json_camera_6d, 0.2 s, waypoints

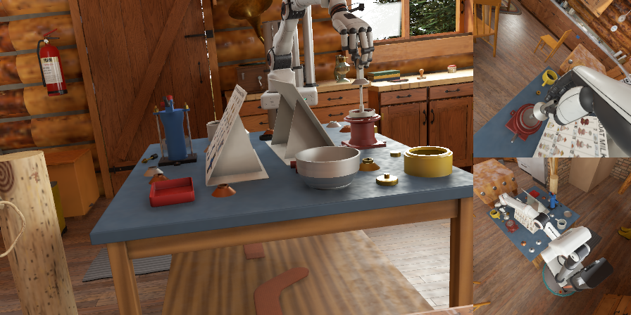R 438 -333 1469, 14 97 21, 24 17 -96, 13, tips 21 50 176, 34 81 178, 8 87 177, -14 61 79, -31 60 72. Base. Camera 1097, -11 -97 -23
{"arm": {"position": [0.438, -0.333, 1.469], "rotation": [0.962, -0.180, 0.207, 0.238, 0.171, -0.956], "gripper": 0.013, "thumb": [0.021, 0.050, 0.176], "index": [0.034, 0.081, 0.178], "middle": [0.008, 0.087, 0.177], "ring": [-0.014, 0.061, 0.079], "little": [-0.031, 0.060, 0.072]}, "base": [0.000, 0.000, 0.000]}

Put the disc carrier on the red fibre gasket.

{"arm": {"position": [0.440, -0.318, 1.473], "rotation": [0.962, -0.180, 0.206, 0.237, 0.171, -0.956], "gripper": 0.000, "thumb": [0.020, 0.058, 0.174], "index": [0.034, 0.079, 0.177], "middle": [0.008, 0.080, 0.174], "ring": [-0.014, 0.061, 0.079], "little": [-0.031, 0.060, 0.072]}, "base": [0.000, 0.000, 0.000]}
